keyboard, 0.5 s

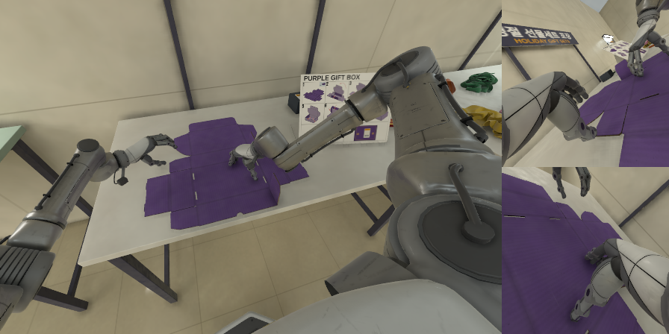R -33 572 535, -2 100 4, -73 -4 68, 104, tips 8 -12 132, 25 113 135, 6 112 135, -11 113 132. L -331 531 584, 46 74 49, -51 67 -54, 64, tips 12 -11 134, 25 -91 135, 7 -91 135, -11 -92 131. Base. Head -27 46. Camera 1388, 0 72 70, 100 0 0

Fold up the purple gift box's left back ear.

R> x11 thumb 0 2 0 L> d16 f14 w5
